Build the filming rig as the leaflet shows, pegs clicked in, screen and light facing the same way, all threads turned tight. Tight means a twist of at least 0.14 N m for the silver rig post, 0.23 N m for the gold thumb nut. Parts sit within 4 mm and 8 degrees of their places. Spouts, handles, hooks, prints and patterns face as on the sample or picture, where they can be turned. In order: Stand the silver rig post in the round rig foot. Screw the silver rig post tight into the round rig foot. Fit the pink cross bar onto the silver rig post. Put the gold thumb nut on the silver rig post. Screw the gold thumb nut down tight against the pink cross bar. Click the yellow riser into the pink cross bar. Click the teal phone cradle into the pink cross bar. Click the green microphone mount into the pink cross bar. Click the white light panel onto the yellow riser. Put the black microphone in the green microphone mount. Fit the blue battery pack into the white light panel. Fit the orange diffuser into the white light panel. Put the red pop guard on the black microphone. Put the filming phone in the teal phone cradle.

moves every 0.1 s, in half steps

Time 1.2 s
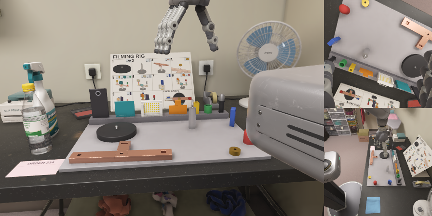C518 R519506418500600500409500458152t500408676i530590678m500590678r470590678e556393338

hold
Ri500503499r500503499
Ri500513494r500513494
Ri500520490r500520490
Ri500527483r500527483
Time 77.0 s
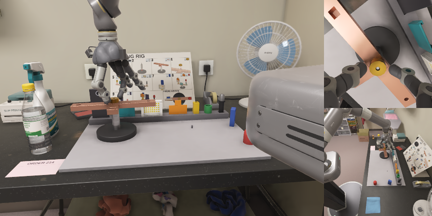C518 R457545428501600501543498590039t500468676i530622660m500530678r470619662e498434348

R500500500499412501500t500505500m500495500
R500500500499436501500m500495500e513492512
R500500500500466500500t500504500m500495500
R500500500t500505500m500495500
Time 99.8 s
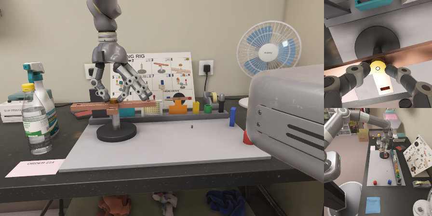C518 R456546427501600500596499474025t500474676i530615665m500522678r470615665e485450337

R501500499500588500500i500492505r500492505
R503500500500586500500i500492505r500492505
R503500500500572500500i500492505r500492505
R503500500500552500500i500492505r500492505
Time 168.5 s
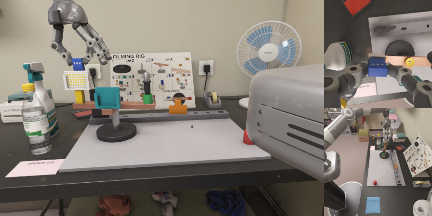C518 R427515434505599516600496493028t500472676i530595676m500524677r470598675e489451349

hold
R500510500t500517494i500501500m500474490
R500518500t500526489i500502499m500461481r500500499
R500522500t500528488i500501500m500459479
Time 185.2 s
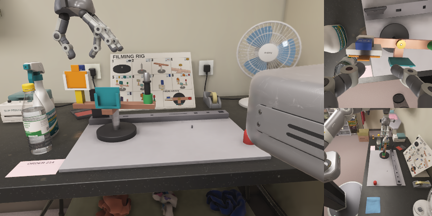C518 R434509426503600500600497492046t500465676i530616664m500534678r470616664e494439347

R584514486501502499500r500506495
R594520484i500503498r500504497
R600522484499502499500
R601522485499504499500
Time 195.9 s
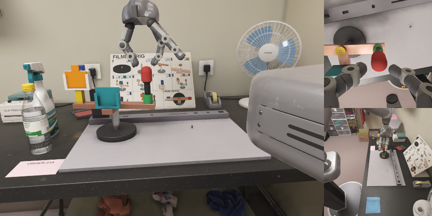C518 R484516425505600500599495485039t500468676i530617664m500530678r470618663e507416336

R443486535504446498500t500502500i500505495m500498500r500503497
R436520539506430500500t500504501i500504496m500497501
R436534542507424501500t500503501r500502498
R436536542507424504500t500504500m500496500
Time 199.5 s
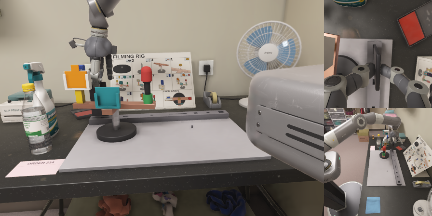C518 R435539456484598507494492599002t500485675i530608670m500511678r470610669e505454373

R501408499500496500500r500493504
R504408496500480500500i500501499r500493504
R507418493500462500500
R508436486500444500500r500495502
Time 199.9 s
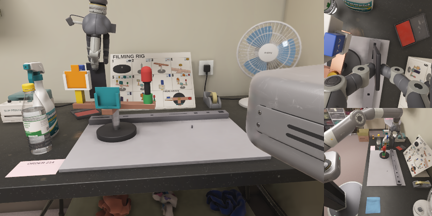C518 R435522455483598505483492598002t500485675i530605672m500511678r470602673e508449373

R509452481500432500500
R511460480500428500500r500496501
R510464477500426500500r500496502
R513468471499426499500
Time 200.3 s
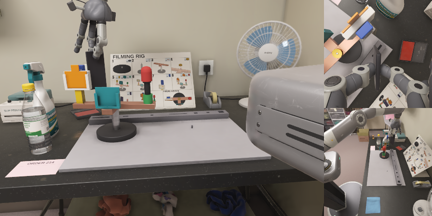C518 R437510450482598496432491573002t500485675i530603674m500511678r470596675e511448376

R516472468499426499500
R516478465500426500500
R517480461500426500500
R518482460500428497500
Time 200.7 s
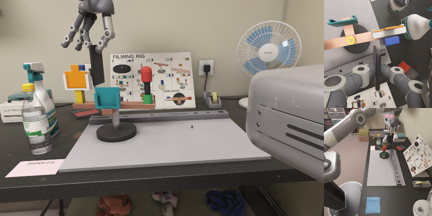C518 R441505443488598487403491524002t500485675i530603674m500511678r470594677e512446375

R517486461500428497500
R517488461500426500500
R517488458500426500500
R517486458500426500500
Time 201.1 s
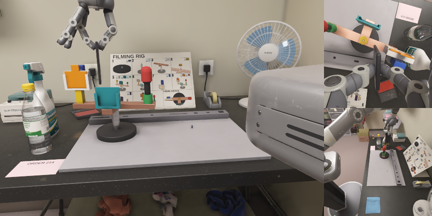C518 R445503435496599483405491469002t500485675i530603674m500511678r470594677e512439372

R517488458499426499500
R517490458500426497500e499464469
R517490458501426499500e502458466
R517488458500426500500e509456467
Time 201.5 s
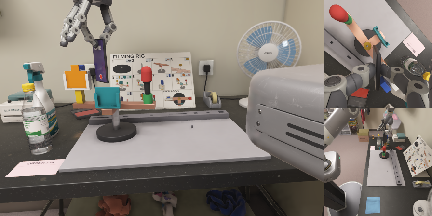C518 R449501425506599485437492423002t500485675i530603674m500511678r470594677e513430365

R520488458500428500500
R521488454501432499500
R521490448501440499500
R517498458499462499500
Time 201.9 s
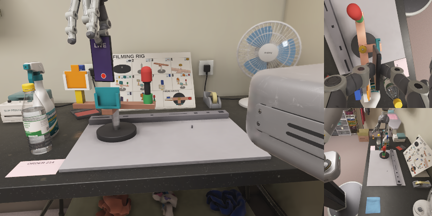C518 R453499415513599490484493402002t500485675i530603674m500511678r470594677e518419357

R512508476499486499500
R505510491
R501502496500500500500
hold
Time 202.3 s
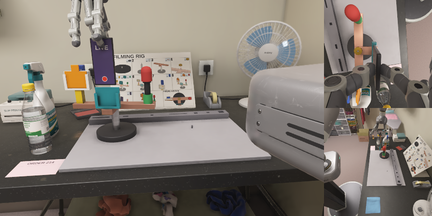C518 R455500412514599491491492401002t500485675i530603674m500511678r470594677e519416355

hold
hold
R501502501
R501506501500502500500
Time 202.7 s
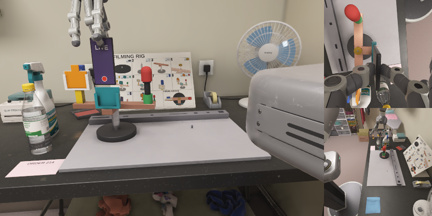C518 R455501412514599491490492401002t500485675i530603674m500511678r470594677e520416355

R501506501
R500504500
R501504499
R501506499
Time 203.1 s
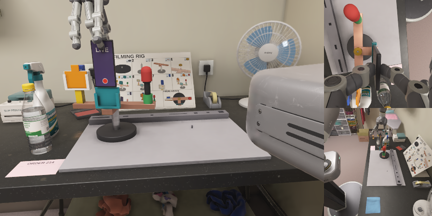C518 R455502412514599491490492401002t500485675i530603674m500511678r470594677e519417356

R500508500
R500508500
R500508500
R500508500
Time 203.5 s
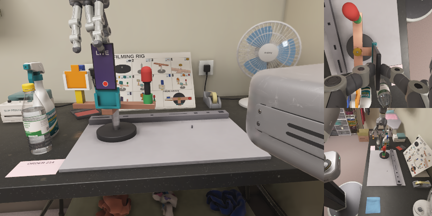C518 R455505412514599491490492401002t500485675i530603674m500511678r470594677e519417356

R500508500
R501508499
R501508499
R501508501
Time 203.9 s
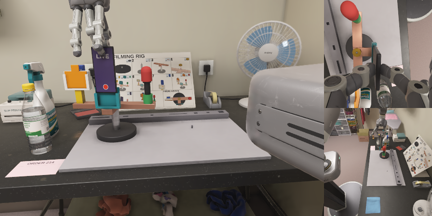C518 R455507412514599491490492401002t500485675i530603674m500511678r470594677e519417356

R501508501
R500508500
hold
hold
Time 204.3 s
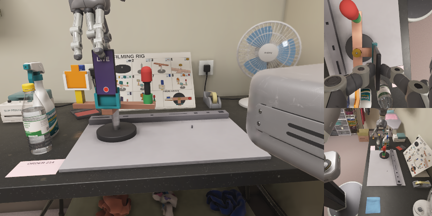C518 R455509412514599491490492401002t500485675i530603674m500511678r470594677e519418357

hold
R500504500t500519491m500471485r500501499
R500510500t500526486i500506496m500462476
R500514500t500527485m500460475
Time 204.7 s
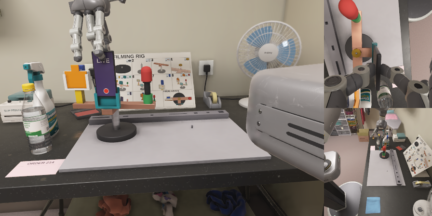C518 R455510412514599491490492401001t500486675i530603674m500511678r470595676e519418357

R500514500
R501516499i500504497
R501516499
R500514500
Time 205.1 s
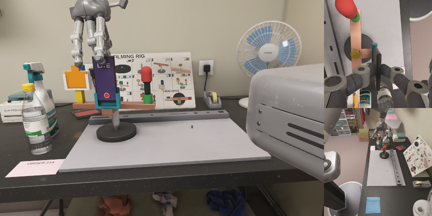C518 R455514412514599491490492401001t500486675i530602674m500511678r470595676e518419357

R500514500
R501514501
R501514501
R500514500
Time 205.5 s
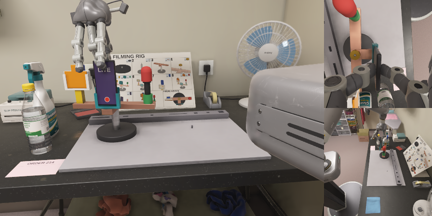C518 R455517412514599491490492401001t500486675i530601674m500511678r470595676e518420358

R500512500
R500510500
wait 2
R500504500
R500500500t500520491i500505497m500468483r500499500
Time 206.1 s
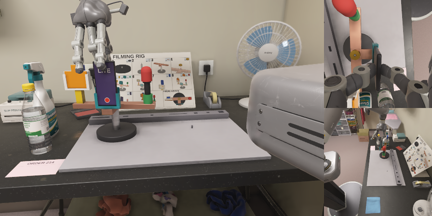C518 R455517412514599491490492401001t500487674i530601674m500511678r470595676e518420358

Rt500507497i500502499m500488495r500499500
R501498499t500499500i500501500m500501500r500501500
Rt500498500i500499500m500502500r500501500
R500496500t500497500m500502500
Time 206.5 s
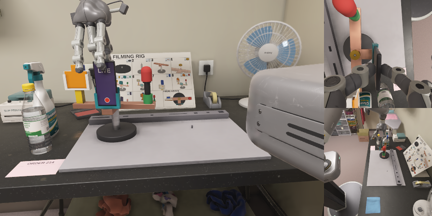C518 R455517412514599491490492401006t500484675i530601674m500513678r470596676e518420358

R500490500t500497500i500498502m500503500
R500482500t500496500i500504498m500505500r500508496
R500466500t500488500i500514491m500512500r500518490
R500450500t500486501i500514491m500515500r500520488
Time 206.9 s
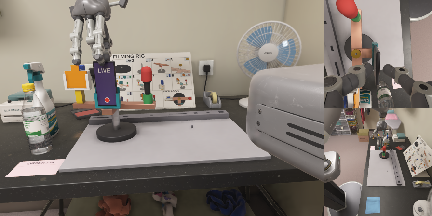C518 R455513412514599491490492401017t500479675i530606672m500519678r470603672e518419357

R500430500i500510493r500518488
R501416499i500508493r500512491
R500416500r500508494
R500424500t500498500i500505496
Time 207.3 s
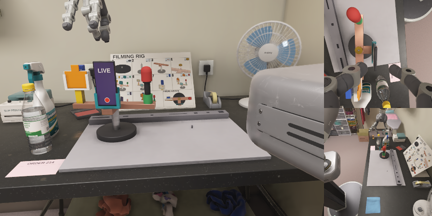C518 R455494412514599491490492401039t500468676i530615665m500531678r470623658e520415355

R500442500r500502498
R500464500i500506495r500501499
R501484501i500505496
R501496501i500505496
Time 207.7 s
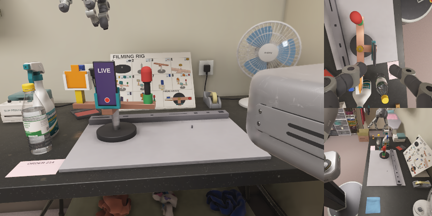C518 R455487412514599491490492401040t500467676i530620661m500531678r470624657e521415355

Ri500505496
hold
hold
hold
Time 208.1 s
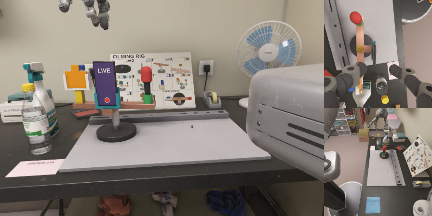C518 R455487412514599491490492401040t500467676i530624657m500531678r470625657e521415355

hold
hold
hold
hold
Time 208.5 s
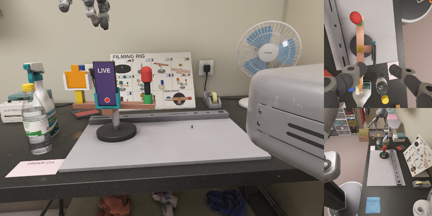C518 R455487412514599491490492401040t500467676i530625657m500531678r470625657e521415355

hold
hold
hold
hold
